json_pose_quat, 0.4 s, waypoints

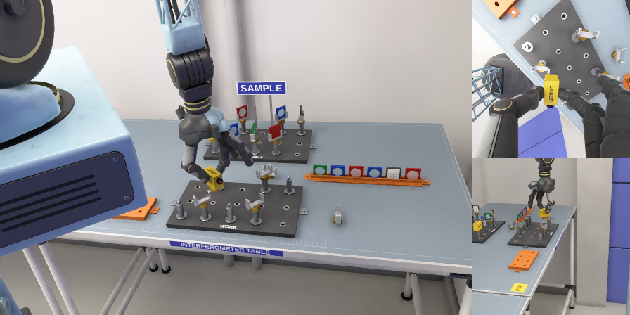R 409 392 169, 5 1 -100, 98 19 5, 20, tips 0 -23 175, 30 94 176, 0 20 177, -30 95 176. Base. Camera 131 -454 737, 33 79 -52, 90 -43 -10
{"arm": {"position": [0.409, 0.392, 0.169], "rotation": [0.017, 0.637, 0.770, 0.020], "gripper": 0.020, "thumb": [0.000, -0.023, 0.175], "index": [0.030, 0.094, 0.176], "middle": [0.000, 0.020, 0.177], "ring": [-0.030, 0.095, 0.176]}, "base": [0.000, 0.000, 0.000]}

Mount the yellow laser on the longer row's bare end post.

{"arm": {"position": [0.350, 0.440, 0.168], "rotation": [0.013, 0.451, 0.892, 0.023], "gripper": 0.006, "thumb": [0.000, -0.010, 0.170], "middle": [0.000, 0.001, 0.170]}}
